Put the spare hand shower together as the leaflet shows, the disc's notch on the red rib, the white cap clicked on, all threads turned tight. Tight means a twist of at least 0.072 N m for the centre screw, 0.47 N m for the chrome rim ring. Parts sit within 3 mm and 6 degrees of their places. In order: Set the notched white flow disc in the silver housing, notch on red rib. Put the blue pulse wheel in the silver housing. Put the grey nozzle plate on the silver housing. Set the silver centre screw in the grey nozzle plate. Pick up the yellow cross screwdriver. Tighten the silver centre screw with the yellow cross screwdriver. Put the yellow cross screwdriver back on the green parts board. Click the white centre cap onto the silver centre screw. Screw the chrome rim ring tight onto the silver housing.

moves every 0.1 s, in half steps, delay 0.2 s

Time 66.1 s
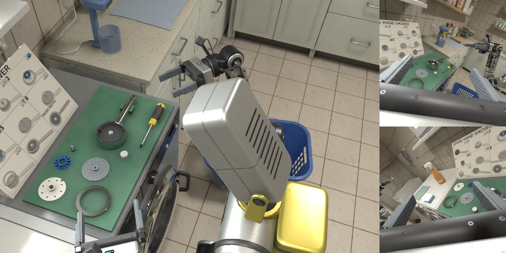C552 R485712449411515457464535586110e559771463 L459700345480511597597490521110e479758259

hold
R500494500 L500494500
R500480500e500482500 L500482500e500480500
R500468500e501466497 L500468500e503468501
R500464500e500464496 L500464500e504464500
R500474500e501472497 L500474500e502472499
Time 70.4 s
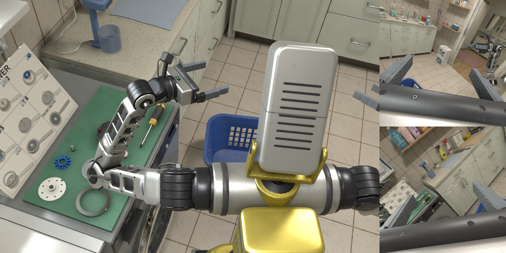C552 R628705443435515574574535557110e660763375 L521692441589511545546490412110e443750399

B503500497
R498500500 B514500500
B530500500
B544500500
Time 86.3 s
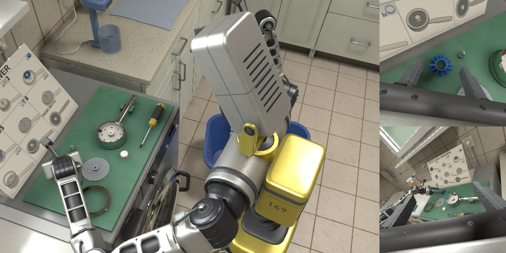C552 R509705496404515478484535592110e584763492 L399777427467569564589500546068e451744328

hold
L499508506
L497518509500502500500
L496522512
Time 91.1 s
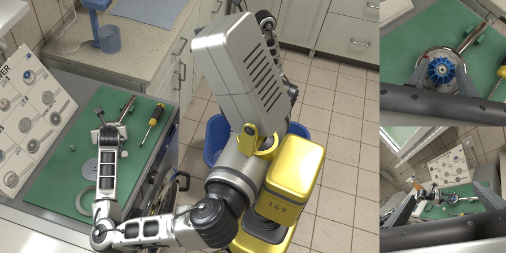C552 R509705496404515478484535592110e584763492 L435779459484570570598500522051e453750349

L500510500
hold
hold
L502504499499500498510
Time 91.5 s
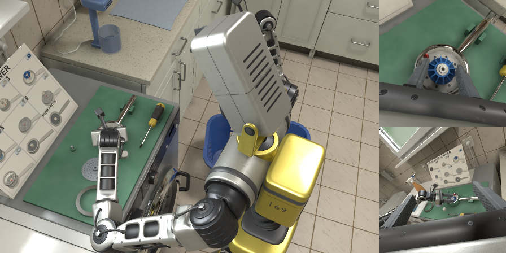C552 R509705496404515478484535592110e584763492 L435780459484569570598500522051e453751349

L502504499499500498507
L500504500
hold
hold
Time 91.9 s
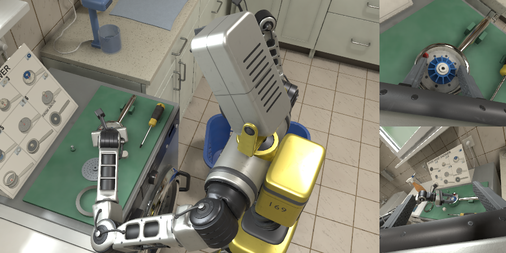C552 R509705496404515478484535592110e584763492 L435781459484570570598500522058e453751349

hold
L500482500
L501466497
L497456485502498499500
L494454470503498501478
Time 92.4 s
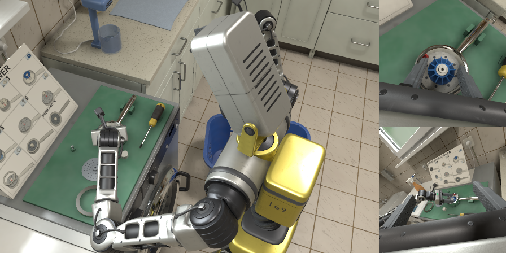C552 R509705496404515478484535592110e584763492 L435779459484569570598500522058e453750349

L491464441506498501500
L487478417508498502500
L484490405508496502500
L486496404507496503500
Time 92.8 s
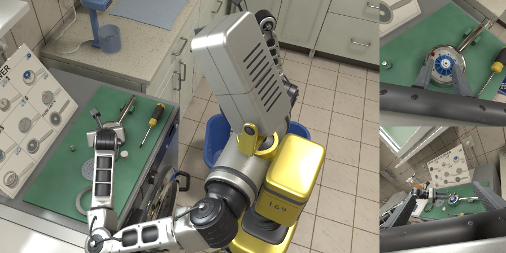C552 R509705496404515478484535592110e584763492 L434770449483567572597500524036e451748342

L487500405507498503500
L486506408508498502500
L485520428507498500500
L487532456506498501500
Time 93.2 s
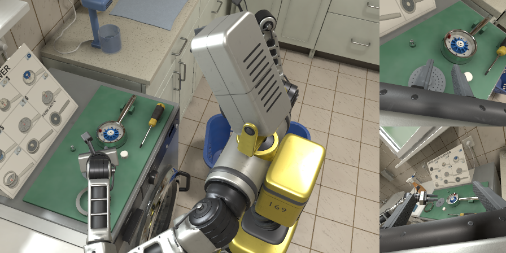C552 R509705496404515478484535592110e584763492 L430769428480562575597500526036e455746319

L489534488
L491530508
L495518511
hold
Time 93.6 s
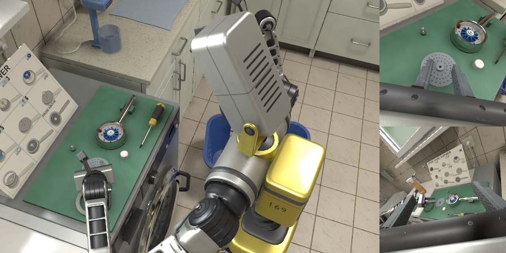C552 R509705496404515478484535592110e584763492 L428776420478560577596500527036e460745308

L500502500
hold
L501502502
L501508504
L498516508
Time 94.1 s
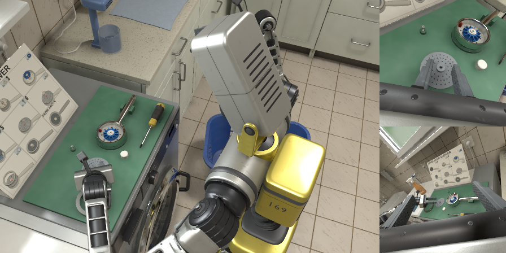C552 R509705496404515478484535592110e584763492 L427777421478560577596500527036e460747310

L496522512497498499500
L495524513
L496520512500500500500
L497516509
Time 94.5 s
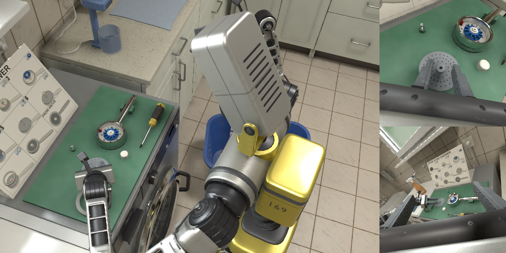C552 R509705496404515478484535592110e584763492 L427780423478560577596500528036e460748312

L499510506
hold
hold
L499500498500500500464
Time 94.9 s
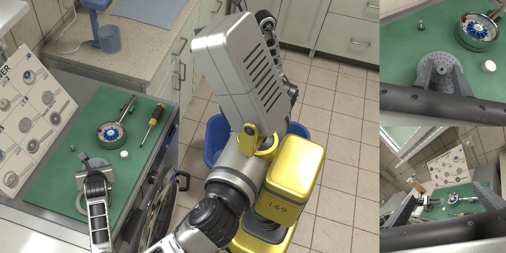C552 R509705496404515478484535592110e584763492 L426784425478560577596500528036e460750314

hold
hold
hold
hold
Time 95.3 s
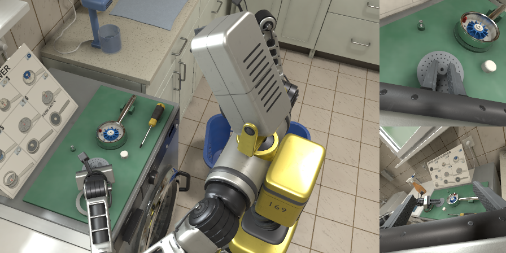C552 R509705496404515478484535592110e584763492 L426784425478560577596500528019e460750314

hold
L500480500
L501458504
L507446529
L516444557500502500500e474494551
L524458583500504500500e473500574
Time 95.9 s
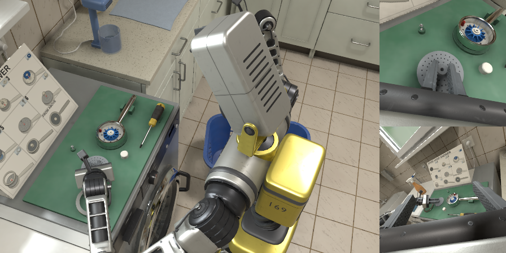C552 R509705496404515478484535592110e584763492 L426780425478560577596500528019e459749314

L529476596500506500500
L529494596500506500500
L525508587
L519518564500502500500
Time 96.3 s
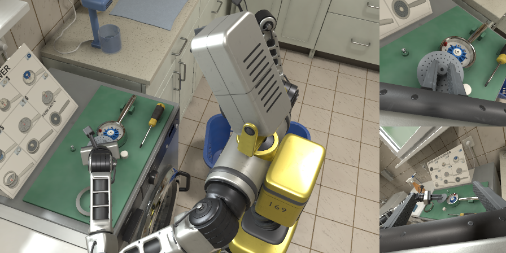C552 R509705496404515478484535592110e584763492 L431771442480561577597500525019e454750329

L512520540
L505512518
L502506506
hold
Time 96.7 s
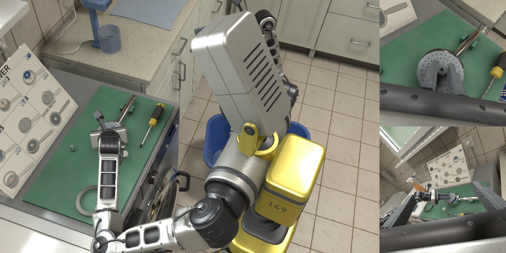C552 R509705496404515478484535592110e584763492 L435774457482561577597500523019e454752344

hold
hold
L499502503
L498504508
L498506508
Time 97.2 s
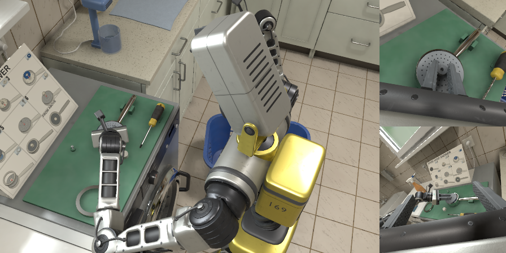C552 R509705496404515478484535592110e584763492 L436774458482561577597500523019e455753344

L498508504
L498510501
L501510502
L500508500
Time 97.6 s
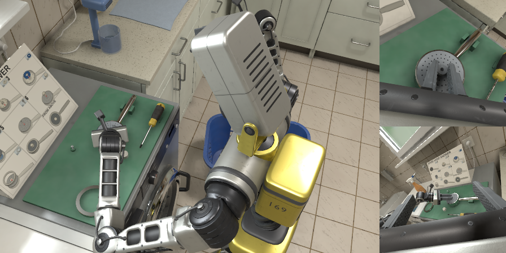C552 R509705496404515478484535592110e584763492 L435776459482561578597500523019e455753346

hold
hold
L500504500500500500513
hold
hold
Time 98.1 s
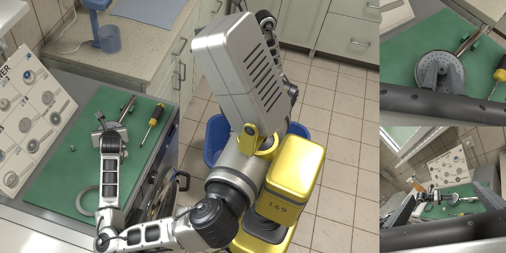C552 R509705496404515478484535592110e584763492 L435777459482560578597500523021e455754346

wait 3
L499488498
L495472496
L472462480500498500500
L448466463501498502490
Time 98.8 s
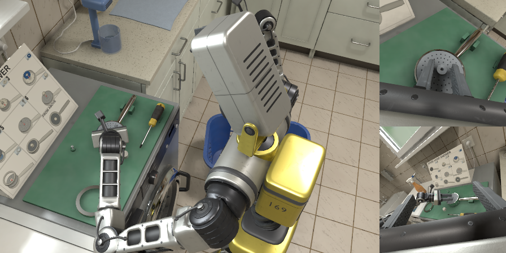C552 R509705496404515478484535592110e584763492 L435776459482560578597500523032e455753346

L430474450503496501500
L422484444
L419492444503496501500
L420500445
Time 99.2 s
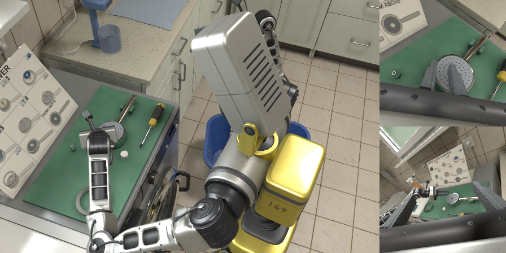C552 R509705496404515478484535592110e584763492 L425769452480560578597500525022e452749340

L432516459501496502500
L444528478
L466534499
L485530513
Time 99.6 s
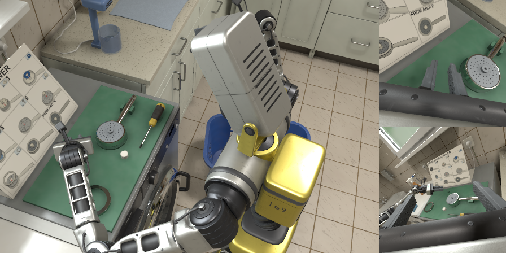C552 R509705496404515478484535592110e584763492 L408769441478558578596500527022e451746333

L498520511
hold
hold
hold
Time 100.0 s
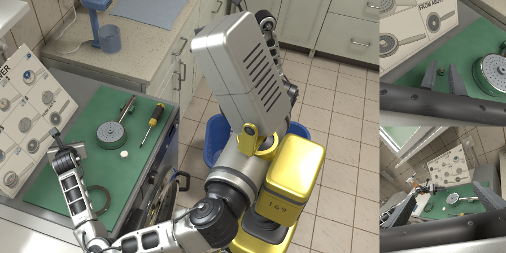C552 R509705496404515478484535592110e584763492 L404775442478558578596500528022e451747336

L499512506503500501500
L501524512
L500528514
L499524513
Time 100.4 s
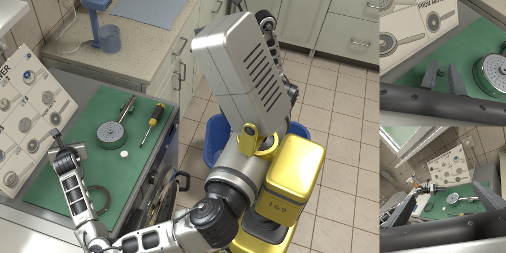C552 R509705496404515478484535592110e584763492 L404777443477557579596500528022e452748336

L499516506
hold
hold
L501498502502500499478
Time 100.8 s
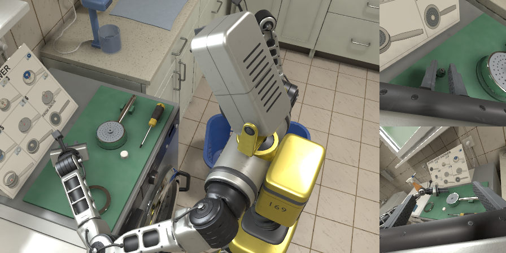C552 R509705496404515478484535592110e584763492 L403781445477557579596500528022e453750339

hold
L500500500
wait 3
L500484500
L500466500
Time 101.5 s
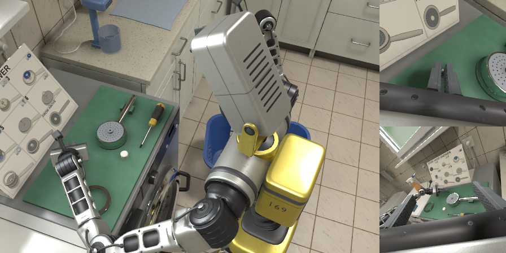C552 R509705496404515478484535592110e584763492 L404781445478557579596499528008e453750339

L507444503
L517434508
L543444521500502500500
L571464534500504500500
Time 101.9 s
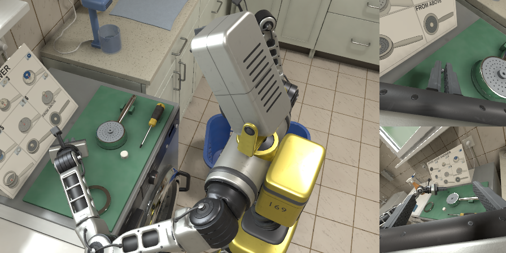C552 R509705496404515478484535592110e584763492 L404774445478557579596499528008e451748338

L588480542500506500500
L588492542500506500500
L581504537
L568514534502504499500
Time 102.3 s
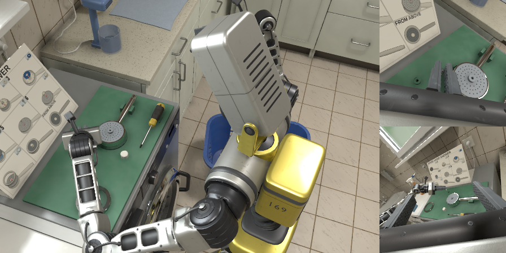C552 R509705496404515478484535592110e584763492 L415765450479557580597500526008e451747340

L550518524
L533518516
L517512508
L506506501
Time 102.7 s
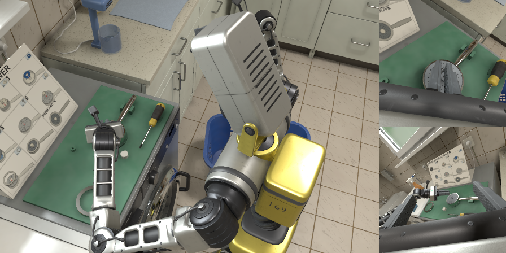C552 R509705496404515478484535592110e584763492 L433767458482556581597499523008e453751344

hold
hold
hold
L499504498
L499508498498500501500
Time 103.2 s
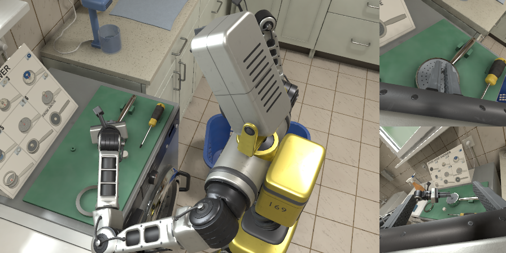C552 R509705496404515478484535592110e584763492 L435769459482556581597499523008e454752345

L499510498
L500510500
L500510500
L500510500
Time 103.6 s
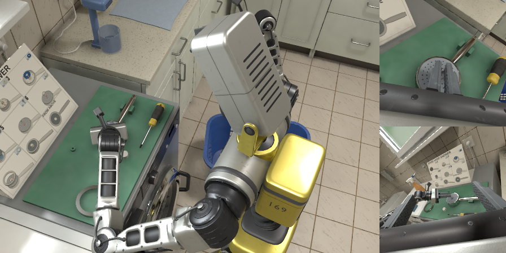C552 R509705496404515478484535592110e584763492 L435770459482557580597500523008e454753345

L500510500
L500510500
L500510500
L500510500
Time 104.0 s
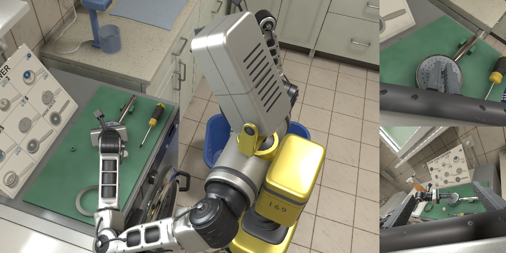C552 R509705496404515478484535592110e584763492 L435773459482557580597500523008e455753344

L500506500
hold
hold
L500504500499500498512
hold
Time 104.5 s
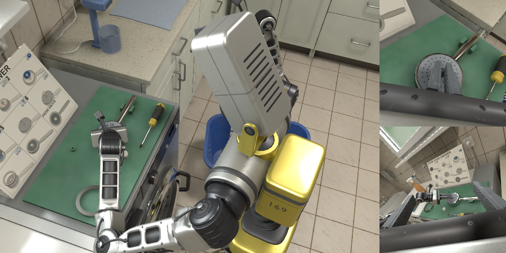C552 R509705496404515478484535592110e584763492 L435774459481556580597500523008e455754344

hold
hold
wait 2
L503480501
L509464503500504500500
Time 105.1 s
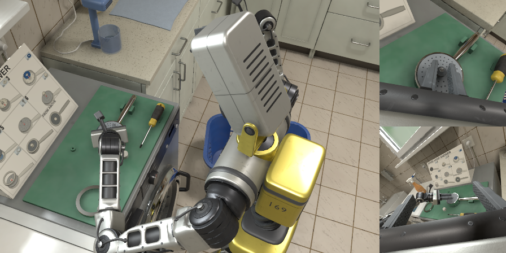C552 R509705496404515478484535592110e584763492 L435774459482557580597499523020e455754344

L538466513498516501500e485476510
L566480523496530501526
L582490529493536500500
L585496530493538500500
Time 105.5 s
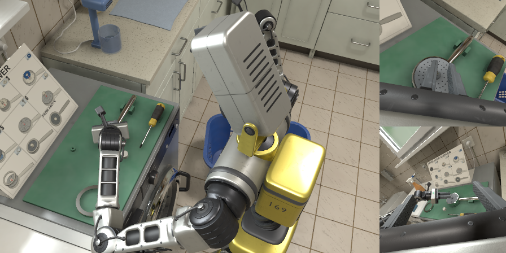C552 R509705496404515478484535592110e584763492 L439769460486557581598500517020e453751345

L584504528494538502500
L584512528494538502500
L579522531496536501500
L570532532496530501500
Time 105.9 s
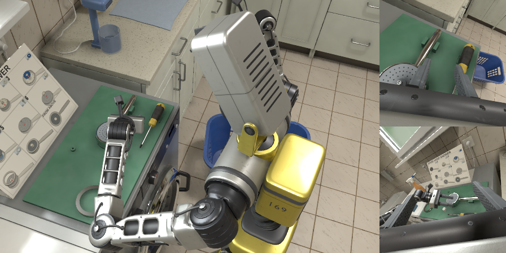C552 R509705496404515478484535592110e584763492 L455768466505561579600500493046e452748352

L546536529496518501500
L521534524
L507522514
L501508504
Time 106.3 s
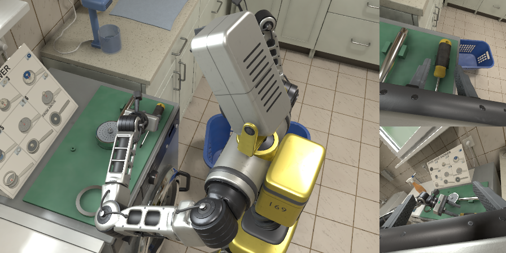C552 R509705496404515478484535592110e584763492 L471774473524564573595501468046e455749362

hold
hold
hold
L501506504
L502514511502502499500
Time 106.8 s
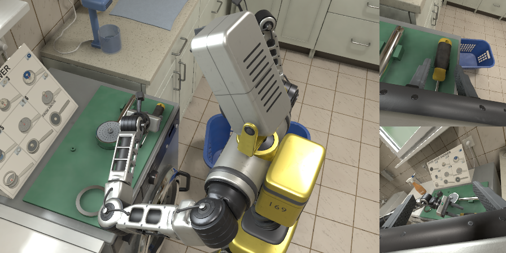C552 R509705496404515478484535592110e584763492 L472777475524565573595501468046e456750363

L503520512
L502522513
L503522512
L504518509499502498500
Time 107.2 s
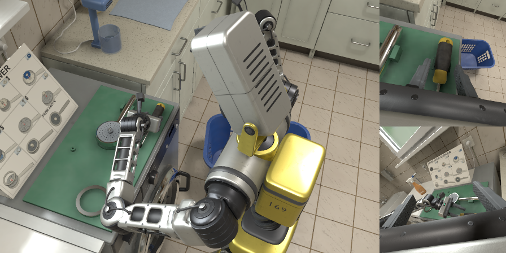C552 R509705496404515478484535592110e584763492 L473780477525564573594500467046e457751365

L502510506
L499502503500500500500
hold
L500500500500500500460
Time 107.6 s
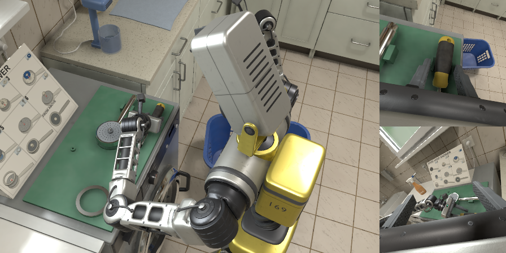C552 R509705496404515478484535592110e584763492 L473783479526564572594499466046e459752367

L500500500500500500460
L500500500500500500460
L500500500500500500490
L500500500500500500490
L500500500500500500490
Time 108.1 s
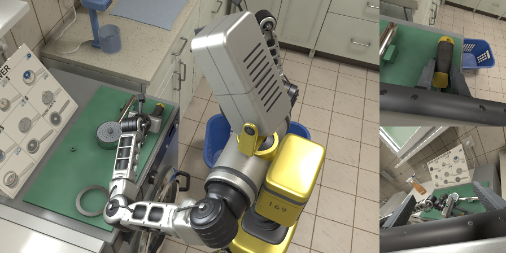C552 R509705496404515478484535592110e584763492 L473783479526564572594500466029e459752367

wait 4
R486512505507486500460 L500484500
R471526507513472498460 L500464500
R463538510519462499460 L498446497508500497500
R460546512522456500482 L502434492516502494500
R458552509523452499500 L501430487525502490500
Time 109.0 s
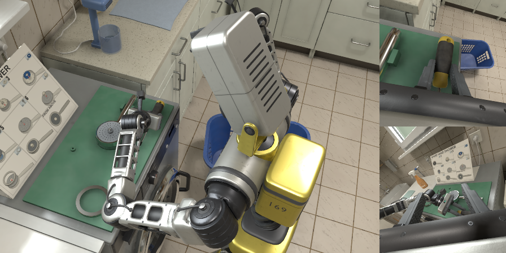C552 R504708497408518465471529591057e582762493 L473778479526563573594500466030e458750367

R457556505523452499500 L502432484531504489500
R456560499523452499500 L500440483533504488500
R458560495523452499500 L500444483531504489500
R460562491523452499500e452468525 L502454484528504488500
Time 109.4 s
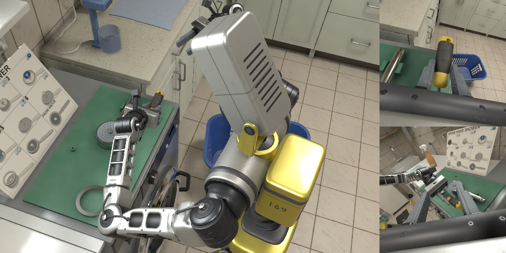C552 R495720498426527438440515579052e576758499 L473763476531546583594500465030e456751361

R461564485523452499500e457462526 L501464487525504490500
R463568481523454499500e458462523 L500480493516502494500
R465566477522460500500e458468516
R472550473514474500500e474480508
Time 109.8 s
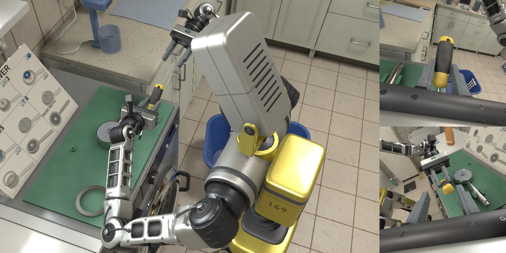C552 R486734496453540421415504553052e565751505 L473754473536526589593500462029e458756354

R480532470507488500500e495490503 L500500500
R491516480e504496502
hold
hold
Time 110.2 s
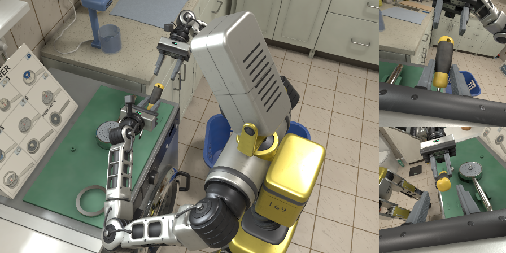C552 R481744490467547418407500537052e559746507 L473754473537525589592500462029e459757354

hold
R496506491
R490514478
R485520467
R483524461502502499500
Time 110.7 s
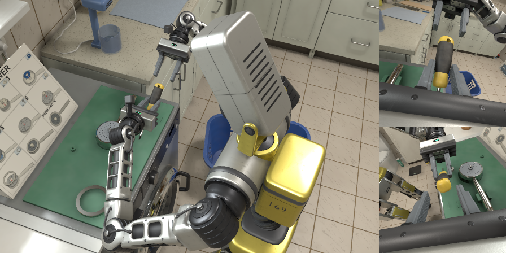C552 R480745489467547418407500538052e560746507 L473754473537526589593500462029e459757354

R482526459
R482524459
R485520464
R489516473
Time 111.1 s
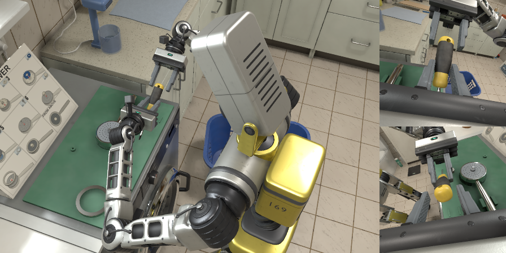C552 R477750481466548419408500538052e559750505 L473754473537526589593500462029e459757354

R493508486
hold
R500500500
R503500501500500500460
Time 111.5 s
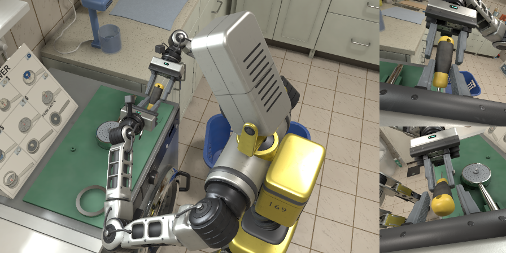C552 R474753475466548419408500538052e558752503 L473754473537526589593500462029e459757354

R501500502500500500460
R500500500500500500460
R500500500500500500490
R500500500500500500490
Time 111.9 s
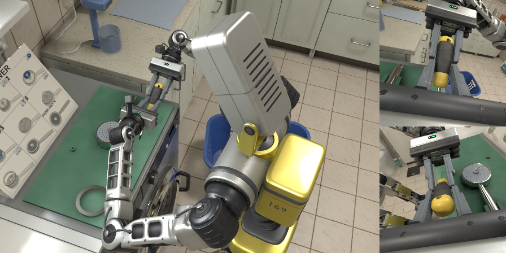C552 R474753475466548419408500538033e558752503 L473754473537526589592500462029e459757354

R500500500500500500490
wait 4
L500500500500500500514
hold
hold
hold
L497496492
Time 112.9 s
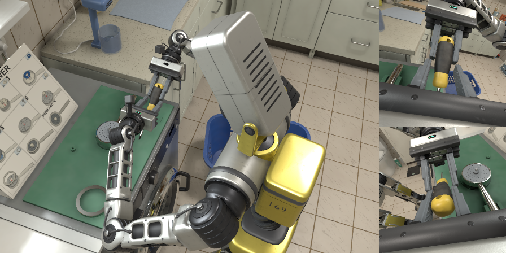C552 R474753475466548419408500538033e558752503 L473754473537526589592500462043e459757354

L492488477
R494492499505496504500 L483482461
R486480497516490509500 L477480448
R475466495526484514500 L468486435498498501500
